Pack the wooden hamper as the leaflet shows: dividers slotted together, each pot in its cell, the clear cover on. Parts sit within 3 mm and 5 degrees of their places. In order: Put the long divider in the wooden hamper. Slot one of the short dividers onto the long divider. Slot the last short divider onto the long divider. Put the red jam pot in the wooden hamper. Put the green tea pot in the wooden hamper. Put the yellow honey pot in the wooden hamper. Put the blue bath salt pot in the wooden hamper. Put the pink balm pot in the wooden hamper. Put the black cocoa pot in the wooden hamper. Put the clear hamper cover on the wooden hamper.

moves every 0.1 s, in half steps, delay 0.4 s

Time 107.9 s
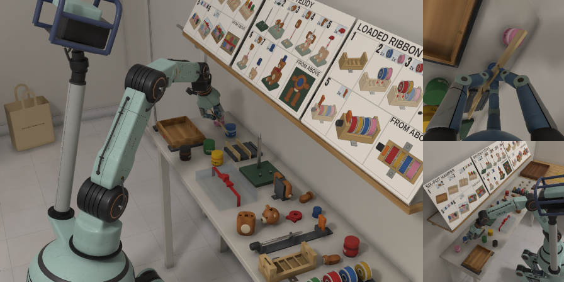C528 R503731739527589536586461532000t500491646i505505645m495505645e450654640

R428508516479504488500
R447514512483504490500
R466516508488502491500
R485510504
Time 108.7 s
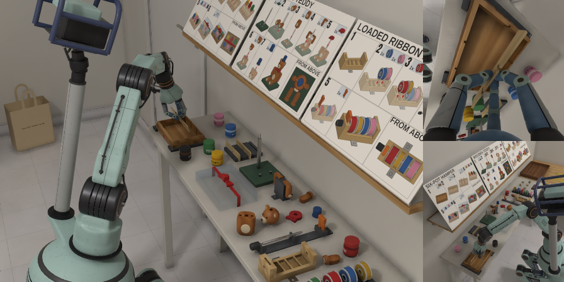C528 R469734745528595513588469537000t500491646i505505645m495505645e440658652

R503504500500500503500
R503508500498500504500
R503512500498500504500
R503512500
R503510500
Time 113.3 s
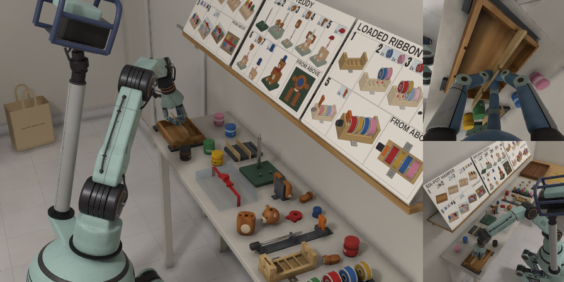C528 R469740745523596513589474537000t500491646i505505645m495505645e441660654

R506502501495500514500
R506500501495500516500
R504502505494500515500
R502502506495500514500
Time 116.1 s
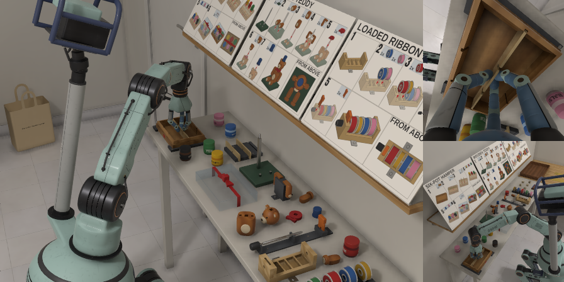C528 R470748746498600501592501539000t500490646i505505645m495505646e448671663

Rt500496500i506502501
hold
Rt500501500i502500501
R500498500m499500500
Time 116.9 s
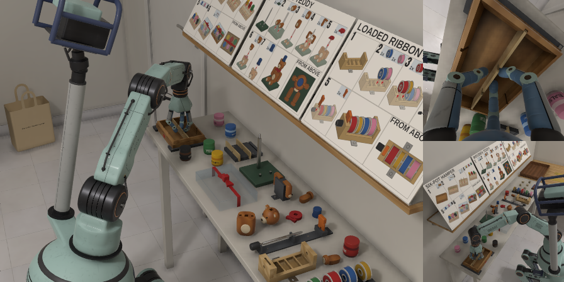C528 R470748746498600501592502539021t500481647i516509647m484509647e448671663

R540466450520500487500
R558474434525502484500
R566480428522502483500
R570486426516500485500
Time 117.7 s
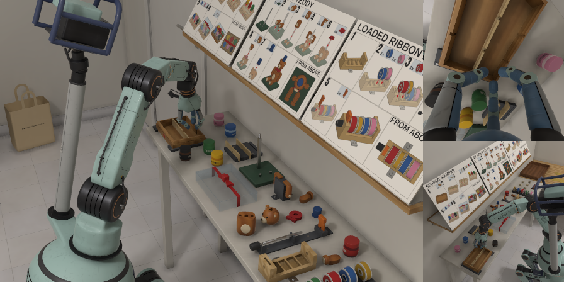C528 R485736731511597521591481536021t500481647i516509647m484509647e447654642

R575502427498500491500
R573508431498500491500
R565514437497502490500
R555518449497502490500
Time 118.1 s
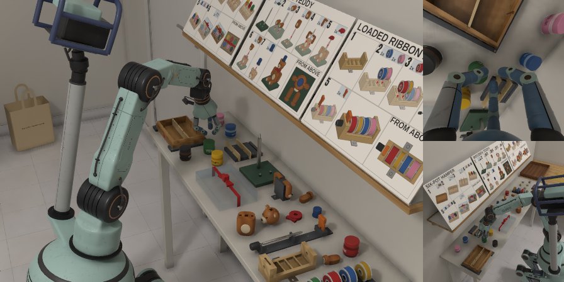C528 R504734712519595525590473535021t500481647i516509647m484509647e447648627

R539522469
R524520482
R511514492499500498500
hold
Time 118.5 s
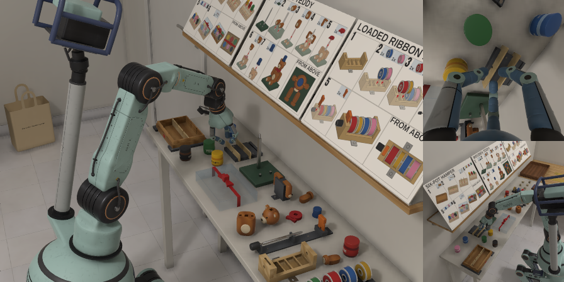C528 R517737700525594525588468535021t500481647i516509647m484509647e448647624

R500500500
hold
R503502500498500501500
R508510501492500509500
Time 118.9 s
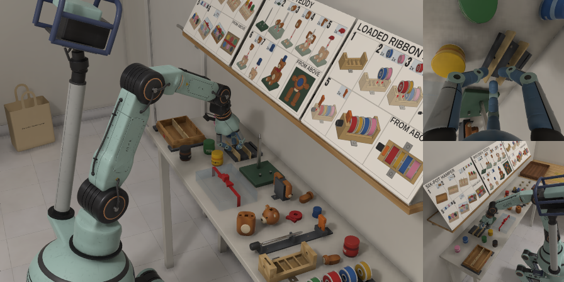C528 R522740696526593524587466535021t500481647i516509647m484509647e450648624

R515518504484500519500
R518524504477502527500
R515524504476502528500
R510520503478500524500
R506516501482500519500
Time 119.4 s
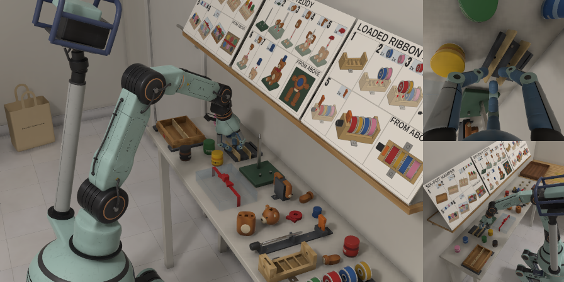C528 R523741696522595520589472536021t500481647i516509647m484509647e454650628

R503510500488500511500
hold
hold
Rt500505500i496497500m504498500
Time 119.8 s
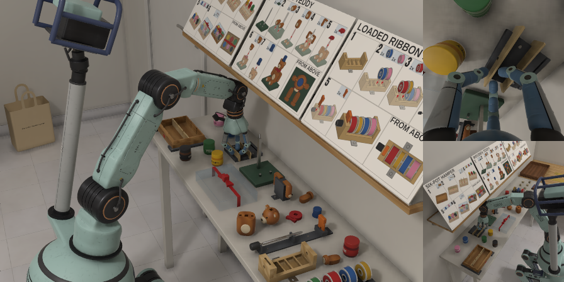C528 R525746696505600505592493539021t500481647i516509647m484509647e462658636

hold
Rt500505500i495497500m505497500
Rt500505500i495498500m505497500
Rt500505500i495498500m505497500
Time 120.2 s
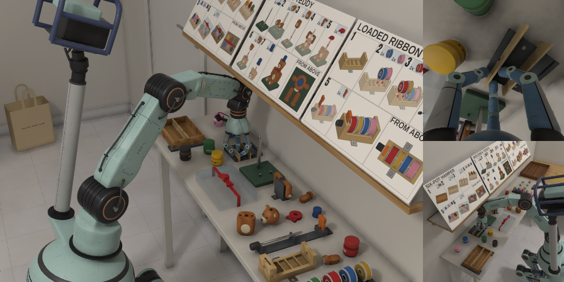C528 R525747696500600500592500539021t500481647i516509647m484509647e465662639

Rt500505500i495497500m505497500
Rt500500499i499499499m505497499
Rt500499499m506496499
Rt500511494i488492492m511492492
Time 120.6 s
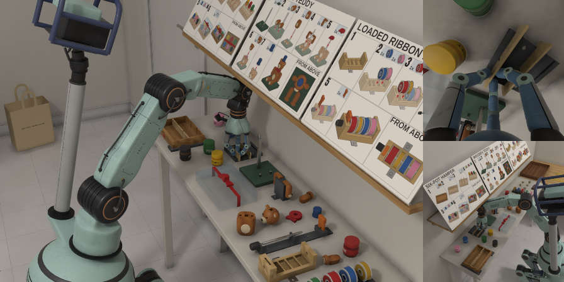C528 R525747696500600500592500539010t500487647i511506647m489507647e465661639

Rt500521489i478486485m519488485
R500498500t500527483i471483476m526484476
R498486501502498499500t500525484
R494472505504494492500t500524485m526483476
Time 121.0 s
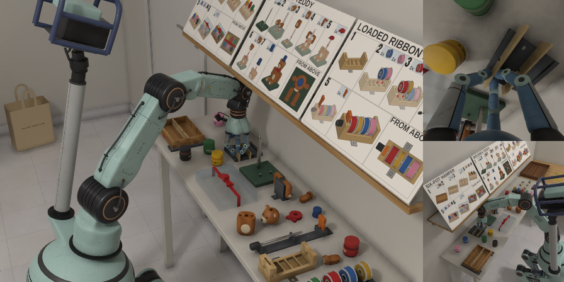C528 R525747696500600500592500539005t500487647i509506647m493505647e465661639

R478466514509484478500
R462468526515472466500
R445468546519458471500
R437472562520448483500
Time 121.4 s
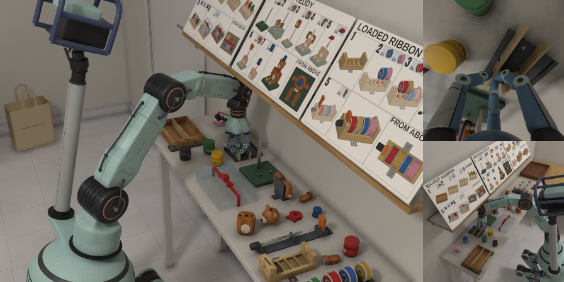C528 R525745697501600501592499540000t500490646i505504645m495504646e463660637

R433478575514444489500
R431482578507442490500
R429484582502440489500
R429490582496440488500
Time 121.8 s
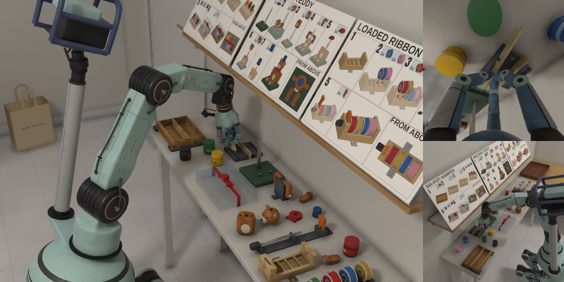C528 R518739703518598512580478556000t500490646i505504645m495504646e453652632

R430492580493438488500
R432494580494438489500
R432496580496438491500
R435498581497438492500
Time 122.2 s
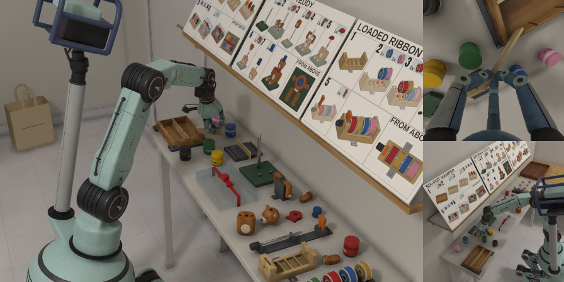C528 R502734720518595526546468583000t500490646i505504645m495504646e449650632

R442498573496442505500
R455500563496448518500
R471506544498462521500
R483512528502476519500
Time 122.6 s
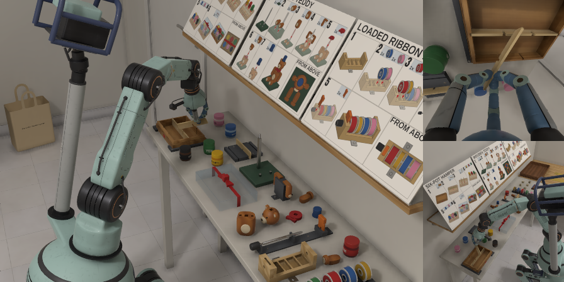C528 R487733738514595529500471596000t500490646i505504645m495504646e447654641

R492508513501488512500
hold
hold
hold
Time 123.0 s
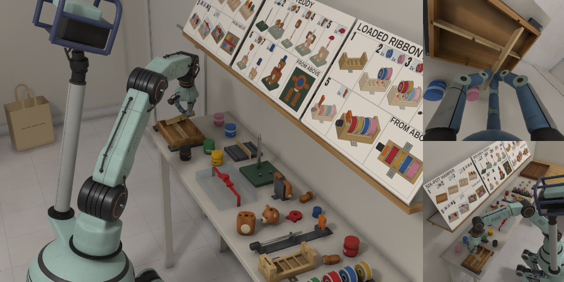C528 R476733752494596528466472590000t500490646i505504645m495504646e449663653

R502502499496496508500
R502504499490492517500
R500506500490492520500
R500506500493494518500
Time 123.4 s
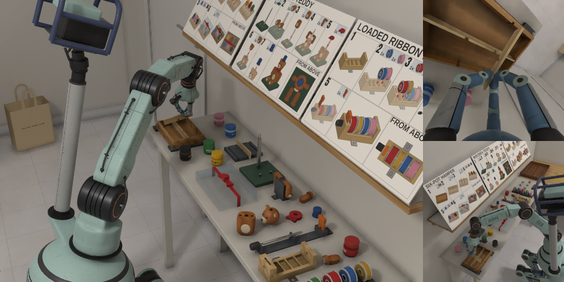C528 R475734754488595528463470588000t500490646i505504645m495504646e451665656

R499504498497496510500
R500500500
hold
hold
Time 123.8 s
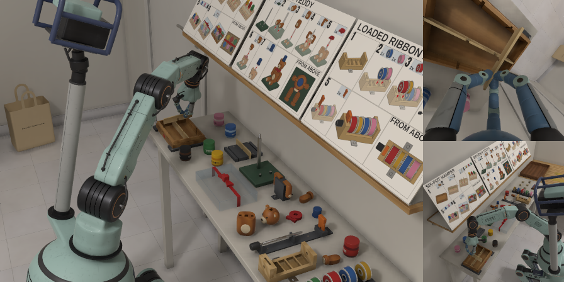C528 R475735753478595522462470588000t500490646i505504645m495504646e454670660

R500502500498500501500
R500506500497498502500
R502510503497496502500
R504510502497498502500
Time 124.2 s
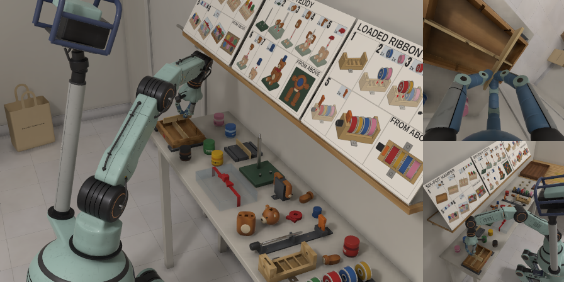C528 R475735753473594521462470587000t500490646i505504645m495504646e455673661

R503510500
R500510500
R498510501497500500500
R500508500
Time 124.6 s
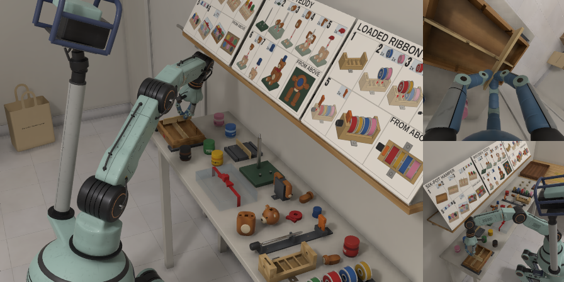C528 R475737753471594518461471588000t500490646i505504645m495504646e456676664

R500506500499500498500
R500504500499500498500
R500504500496500498500
R500504500493500498500
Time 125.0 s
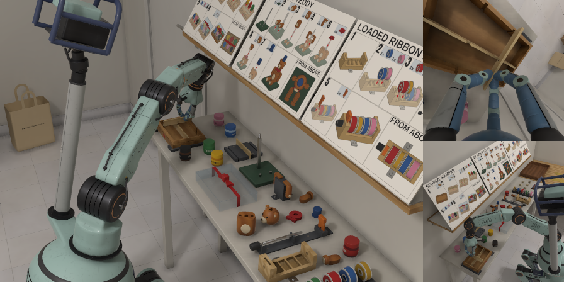C528 R475739753471594517461473588000t500490646i505504645m495504646e456677664

R500502500492500496500
R497502502489500496500
R495504504485500494500
R496504505484498495500
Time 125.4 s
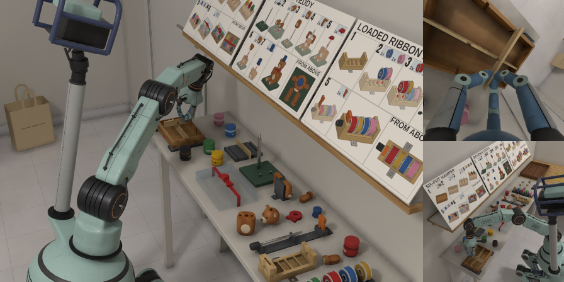C528 R475740753473595514461476589000t500490646i505504645m495504646e456678666

R500502507485500494500
R503502508488500494500
R502504506489500496500
R500506503489500496500e494590542
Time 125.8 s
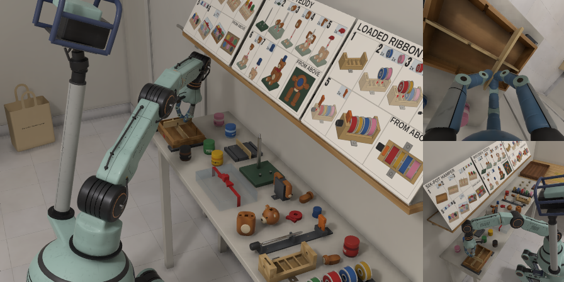C528 R474740754477597504459486590000t500490646i505504645m495504646e454685672

R500506500
hold
R500500497
Re501510504
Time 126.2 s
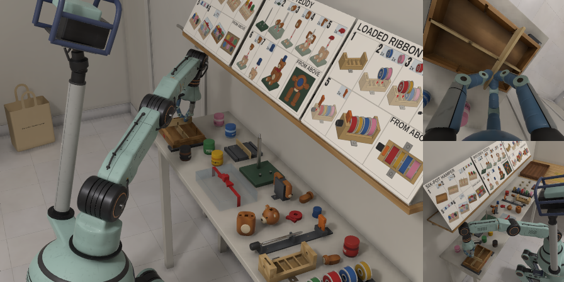C528 R475740754480598496459495591000t500490646i505504645m495504646e453701680

hold
hold
hold
R499504498499500498500
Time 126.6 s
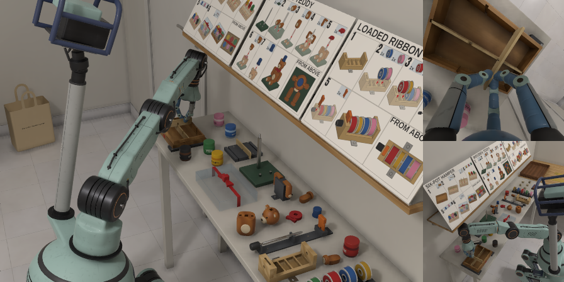C528 R475741754481598495459497591000t500490646i505504645m495504646e453702681

R499508498496500498500
R500506497e500498497
hold
hold
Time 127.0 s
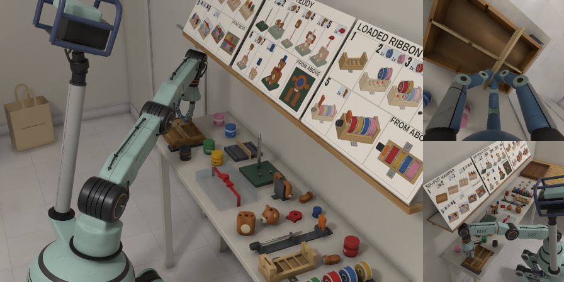C528 R474741754481598495459497591000t500490646i505504645m495504646e453704681

hold
R502502499499500498500
R500506500499500496500
R499510498499500496500
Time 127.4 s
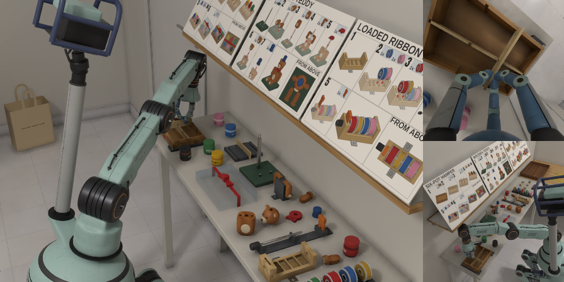C528 R474742754482598494459498591000t500490646i505504645m495504646e452703681

R499510498498500494500
R502512499498500494500
R503514500501500494500
R500510500501500494500
R500512500498498494500
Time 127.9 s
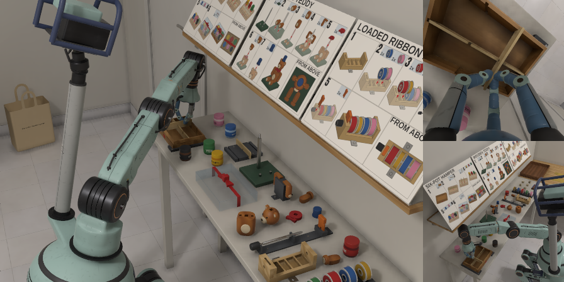C528 R474743754484598494459499591000t500491646i504505645m495504646e452699680

R500510500
R502506499500500497500
hold
hold
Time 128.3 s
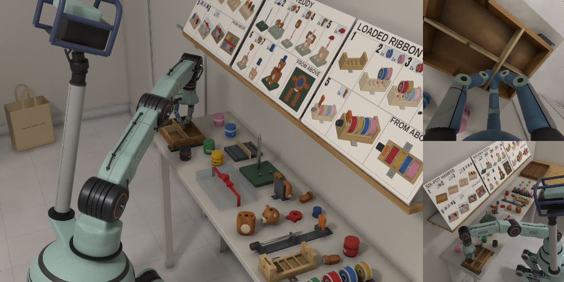C528 R474746754488599493459501591000t500491646i504505645m495504646e451695678

hold
R500500500
hold
hold
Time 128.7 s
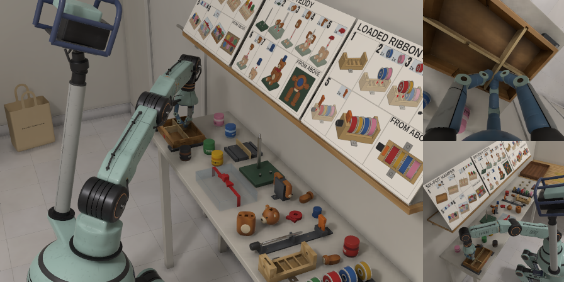C528 R474747754490599493458502591000t500491646i504505645m495504646e450694678

hold
Rm527483476
hold
Rm526483476
Rt500523486i476483478
Rt500517490i483488485m518487484
Rt500505497i497496496m504496496
Rt500499500i504501500m496501500
Rt500497500i506501501m493501501
Rt500495500i508502501m490503501
Rt500491500i511504501m485505501
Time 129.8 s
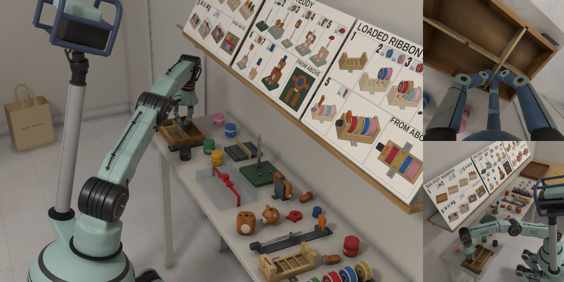C528 R474747754490599493459502591000t500490646i505505645m495504646e450694678

Rt500493500i510504501m484505502
Rt500497500i506503501m483506503
R501500502m484505504
R501490502m485505504
